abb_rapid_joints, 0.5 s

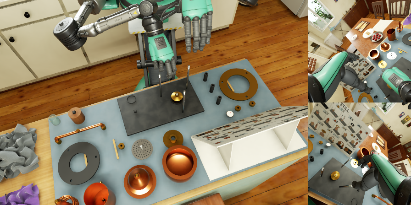R joints 88 29 -67 115 60 -94 62, 446 12 260, 0 1 -100, 96 27 0, 54, tips 15 13 125, 24 81 125, 6 81 125, -10 40 66, -22 39 60. L joints 109 24 -57 87 68 -112 53, 494 71 461, 0 0 -100, -100 0 0, 96, tips 15 12 123, 21 -106 124, 4 -106 125, -13 -107 122, -28 -104 102. Torso joints 311. Base. Camera 997 -41 929, -52 -1 -85, 9 99 -7
T_ROB_R: MoveAbsJ [88.3,28.7,-67.3,114.6,59.7,-94.4,62.4], vmax, fine, tool0;
T_ROB_R: g_MoveTo 53.8;
T_ROB_R: Set_thumb [14.8,12.6,124.5];
T_ROB_R: Set_index [23.8,81.2,125.2];
T_ROB_R: Set_middle [5.9,81.4,125.1];
T_ROB_R: Set_ring [-9.7,40.1,66.0];
T_ROB_R: Set_little [-21.5,39.3,59.6];
T_ROB_L: MoveAbsJ [109.2,23.7,-56.9,86.8,67.9,-111.5,53.2], vmax, fine, tool0;
T_ROB_L: g_MoveTo 96.0;
T_ROB_L: Set_thumb [15.1,12.0,123.1];
T_ROB_L: Set_index [21.1,-105.7,124.2];
T_ROB_L: Set_middle [4.0,-106.2,125.3];
T_ROB_L: Set_ring [-12.5,-106.9,121.5];
T_ROB_L: Set_little [-28.1,-104.4,102.2];
Set_torso [310.6];
Set_base [0.0,0.0,0.0];

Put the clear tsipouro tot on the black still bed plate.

T_ROB_R: MoveAbsJ [82.8,50.9,-59.7,122.0,66.9,-87.9,47.9], vmax, fine, tool0;
T_ROB_R: g_MoveTo 53.6;
T_ROB_R: Set_thumb [15.0,12.4,124.5];
T_ROB_R: Set_index [24.0,82.0,125.3];
T_ROB_R: Set_middle [5.8,82.2,125.5];
T_ROB_R: Set_ring [-10.5,40.1,66.1];
T_ROB_R: Set_little [-21.4,39.4,59.6];
